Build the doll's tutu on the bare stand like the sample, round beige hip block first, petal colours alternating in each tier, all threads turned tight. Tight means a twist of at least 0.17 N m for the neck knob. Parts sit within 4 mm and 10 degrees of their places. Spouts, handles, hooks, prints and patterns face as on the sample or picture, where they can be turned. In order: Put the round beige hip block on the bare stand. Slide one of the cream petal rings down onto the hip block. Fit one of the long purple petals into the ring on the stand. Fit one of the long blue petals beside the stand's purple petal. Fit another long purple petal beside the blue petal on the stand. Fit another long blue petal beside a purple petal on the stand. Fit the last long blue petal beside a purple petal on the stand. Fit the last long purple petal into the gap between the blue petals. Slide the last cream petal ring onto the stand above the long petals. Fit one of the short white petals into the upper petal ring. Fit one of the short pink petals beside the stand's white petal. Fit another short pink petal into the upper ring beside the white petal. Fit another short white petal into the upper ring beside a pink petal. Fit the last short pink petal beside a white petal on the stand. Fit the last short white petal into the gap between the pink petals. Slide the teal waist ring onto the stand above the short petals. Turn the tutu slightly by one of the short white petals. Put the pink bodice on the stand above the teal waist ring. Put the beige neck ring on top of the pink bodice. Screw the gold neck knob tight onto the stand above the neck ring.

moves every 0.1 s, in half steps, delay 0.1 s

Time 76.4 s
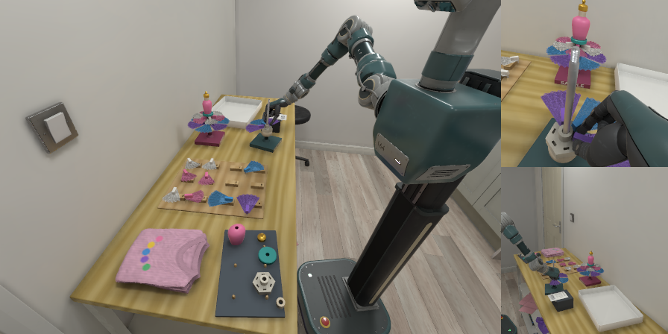C537 R529630518477589461408493539002t515534624i516557626m507545563r490543556l478542551e603525498

Rt500497500i500502500
Rt500496500i499505500m500500502r500499502l500499502
Rm500497504r500497504l501498503
Rt500499500i499504500m499499507r500498506l501498506
Rm499500504r500500504
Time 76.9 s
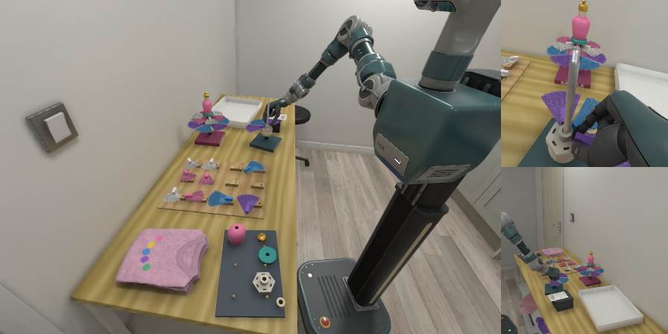C537 R529630518477589462408493539007t515530624i516561626m507544565r490542558l478541553e603525498

R500494497m500500503r500500503l500500503
R502480496m500500502r500500502l500500502
R497458502m500500502r500500502l500500502
R479428519502504499500m500500502r500500502
R456416531503508498500m500500502r500500502
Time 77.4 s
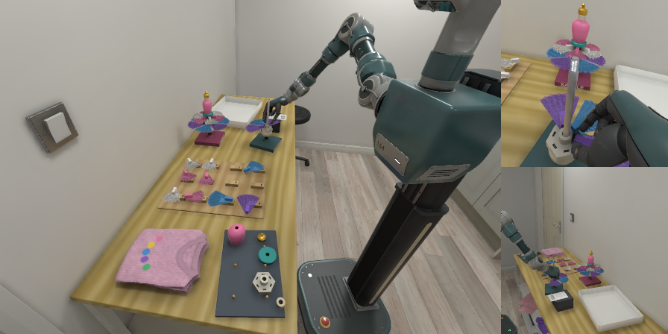C537 R528624519477589462408493539008t515530624i515563626m506543571r490541564l478540558e602520495

R425424525504514495500m500500502
R407452499504518492500m500500502l500499501
R401486457504520492500m500501502
R408512418505520494500
R426520393507520493500
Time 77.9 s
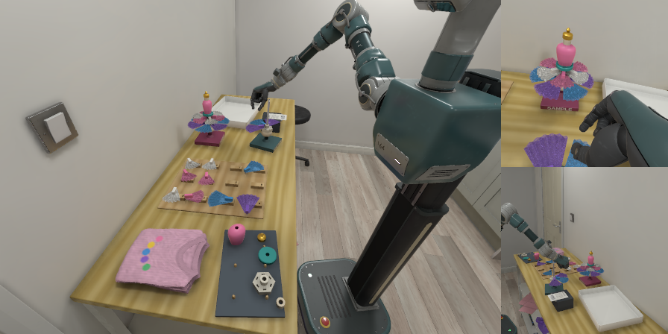C537 R507612518477592468414496551008t515530624i515563626m507543574r490541566l478539560e590513491

R445522382507520493500
R467528376504520492500
R488538374504520492500e508578539
R509546377506520491500
R520548381506518491500
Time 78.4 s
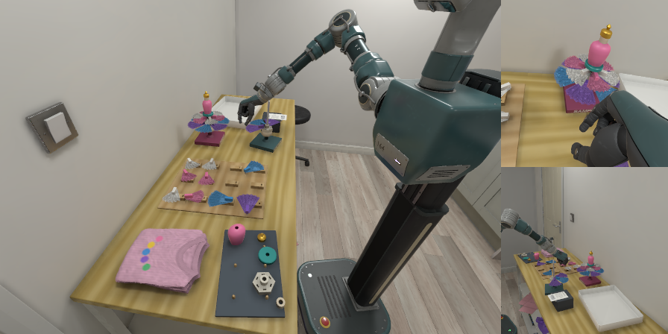C537 R496619491478594476423498564008t515530624i515563626m507544574r490541566l478539560e591524496

R524548388504518492500
R525548397503518493500
R527548406503516493500e504694512
R526550411503512493500e499700488
R519546426502508496500e493660473
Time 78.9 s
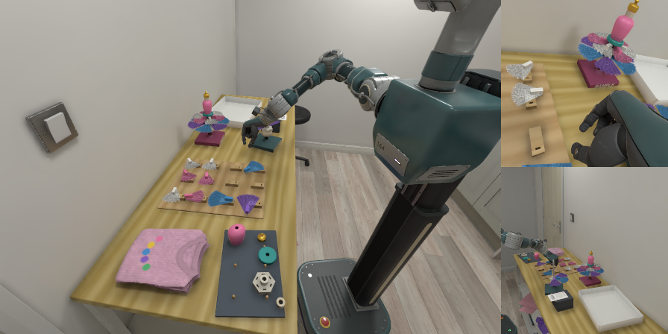C537 R502633461481597483435501576008t515530624i515563626m507544574r490541566l478539560e589571501

R512540450e497602475
R507524475
R505512489
hold
R502500499
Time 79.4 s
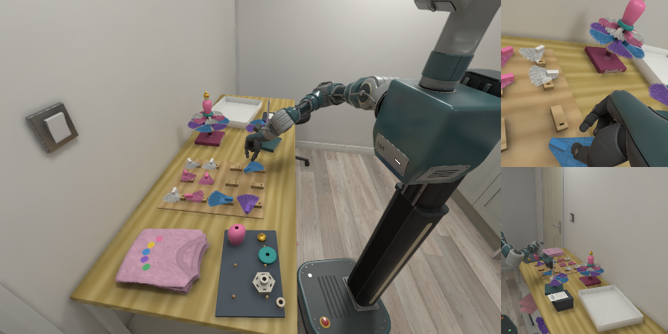C537 R504640452482597484437501578008t515530624i515563626m507544574r490541566l478539560e588585498

Ri500501500
R497508492
R492520481
R487528475500502500500
R486530473
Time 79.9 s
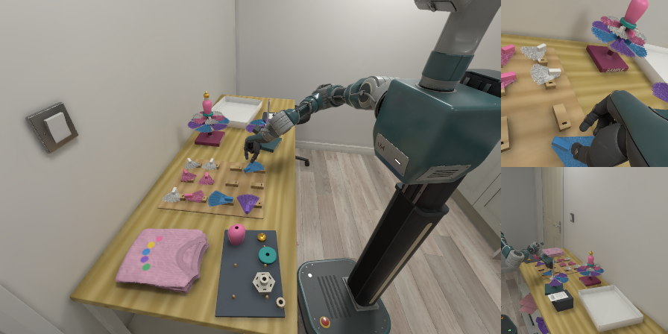C537 R503643450482597484437501578009t515530624i515564626m507544574r490541566l478539560e587592495

R488526479
R494524487
R498522494
R500518497
R502510499
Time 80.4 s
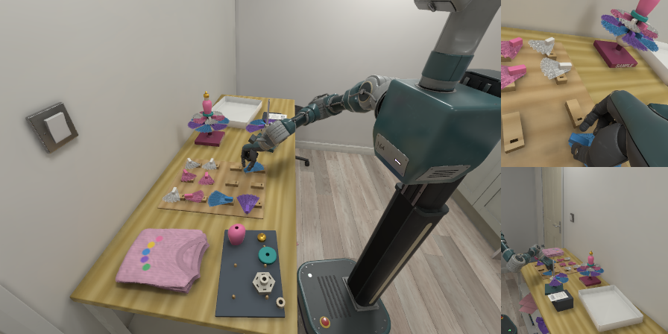C537 R501650446482597484438501578009t515530624i515564626m507544574r490541566l478539560e586598491

R502504499
Rt500499500
hold
hold
R502498496t499500500
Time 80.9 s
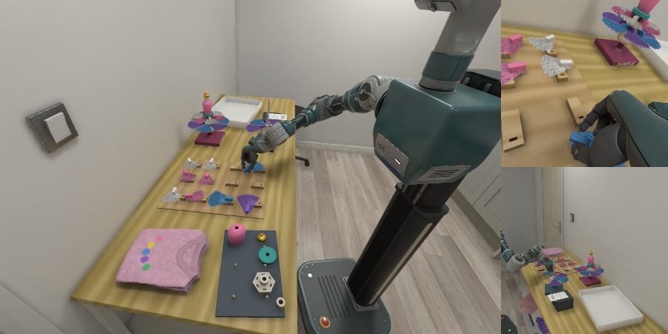C537 R501651446482597484438501578009t515530624i515564626m507544574r490541566l478539560e586599491

R504498495t499500500
hold
R502498496
hold
hold
Rt500501500i500498500
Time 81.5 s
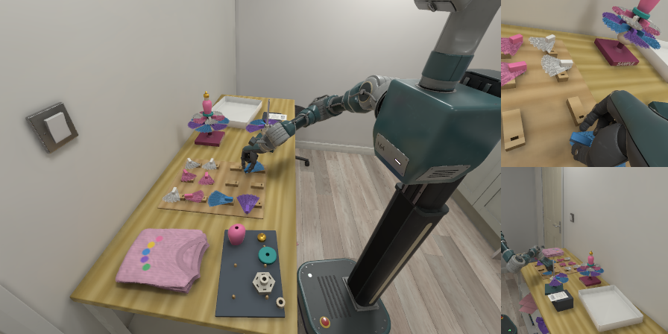C537 R501650446482597484438501578009t515530624i515564626m507544574r490541566l478539560e586599491

Rt500505500i500494500
hold
Rt500505500i500499500
Rt501504498i501495498
Rt501508497i502491497m500500497r500500498l501501498
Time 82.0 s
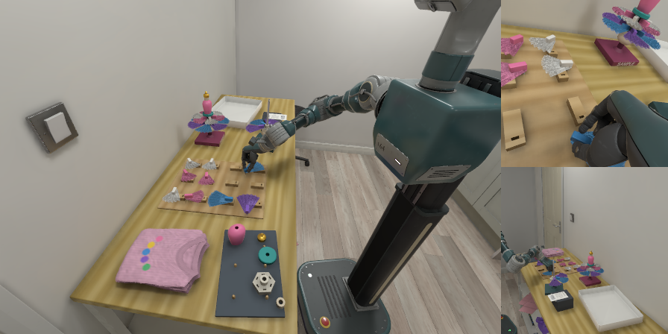C537 R501650446482597484438501578004t515533625i515561626m507544574r490541566l478539560e586599491

Rt501511496i502487496r500500497
R502488499m500500497l501501497
R503470498m500500497r500500497l501500497
R509448516501508502500t501510497m500500497r500500497
R517434542500522503500t501506499i501494498m500500497l500500498
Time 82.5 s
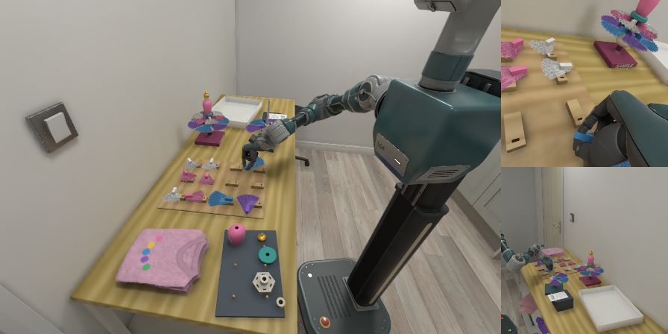C537 R501645447481597484439501579001t515535623i516557625m507544570r490541562l479540556e586596492

R525436570501540504500t500503499i500497499m500500497r500500497l500500498e513436532
R531446593502556506500t500503499i500496499m500500497l500500498
R532458598502560506500t500505498i501495498m500500497r500501498l500501498
R530464589502556506500t500507498i501493498m500500497r500501498
R523472567502540503500t501508498i502492497l500501498
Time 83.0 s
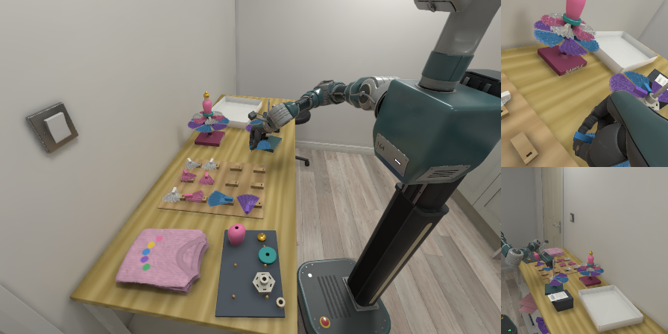C537 R508632469471596496479498598001t515535623i516557625m507544565r490541558l479540553e590581499

R518482546501524502500t501509498i502491497m500501498r499501498
R510490525t501506499i501493498
Rt500503499i500497499l500501500
R502498499m500500501r500501501
Rm500499502r500500501l500500501
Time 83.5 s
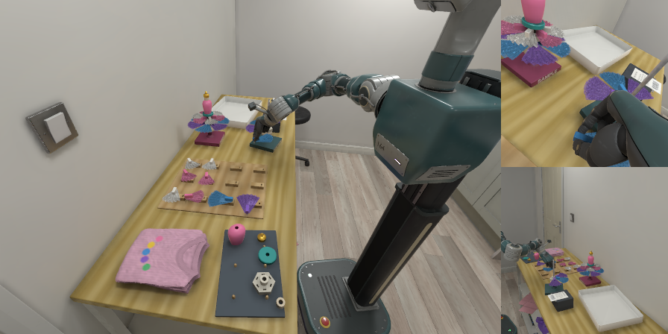C537 R510629476470595499489498599001t515535624i516557625m507545563r490542557l478541552e591573501

Rt500504499i500495499
B494500497
B483500489
B471500482
B469500480
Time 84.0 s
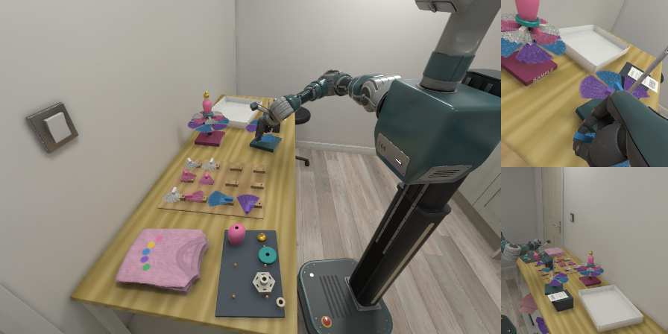C537 R517629479470596500492498600001t515535624i516557625m507544565r490542558l478541552e600573503

B478500487
hold
hold
hold
hold
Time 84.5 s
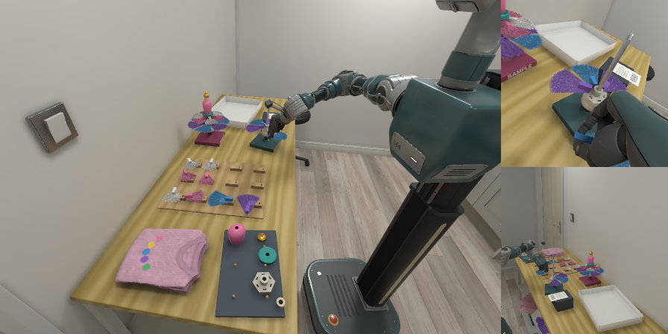C537 R525629482470595501494498600001t515535624i516557625m507544565r490542558l478541552e608574504

hold
hold
Rt501505499m500500501r500500501l501500501
hold
hold
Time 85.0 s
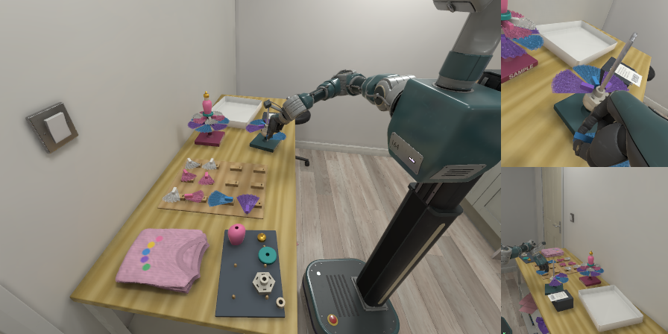C537 R526629482470595501494498600000t515535624i516557625m507544566r490542558l478541553e608573504

Re506512498
Re513542491
Re520570483
R502498499e522582475
Re520586469
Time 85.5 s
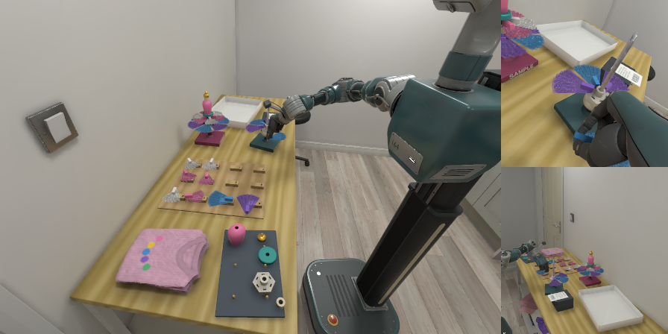C537 R526629482470595500494498600000t515535624i516557625m507544566r490542559l479541553e611581502

R502498499e518586463
R502500499e515586458
Re511582453
R502498499e508578448
Re505574445
